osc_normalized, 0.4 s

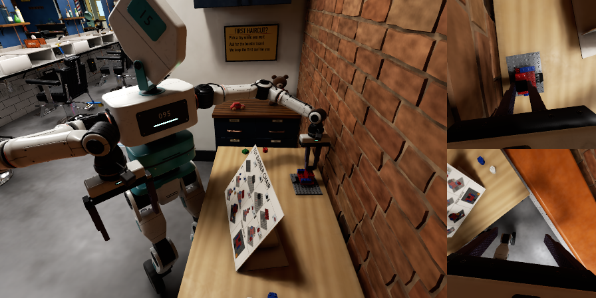R 420 -261 318, 0 0 -100, 0 -100 0, 128. L 436 583 102, 7 -7 -100, -65 -76 0, 31. Base. Camera 944 -321 819, -68 50 -53, 62 79 -5

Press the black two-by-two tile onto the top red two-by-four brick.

[0.000, 0.000, 0.000, 0.000, 0.000, 0.000, -1.00, 0.001, -0.003, -0.021, 0.000, 0.000, 0.000, 1.00, 0.000, 0.000, 0.000]
